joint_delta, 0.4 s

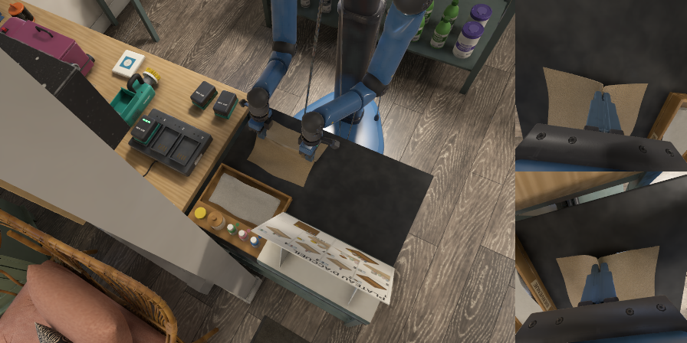R joints -12 4 110 -2 -106 -78, 475 -141 903, 14 0 -99, -99 2 -14, 2. L joints -21 8 105 -3 -106 -71, 479 75 902, 13 0 -99, 99 -2 13, 2. Torso joints 723. Base. Camera 1029 385 2278, -27 -31 -91, -49 86 -14

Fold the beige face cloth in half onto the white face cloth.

R484470646465517498498 L474470649443513500501 B500500500
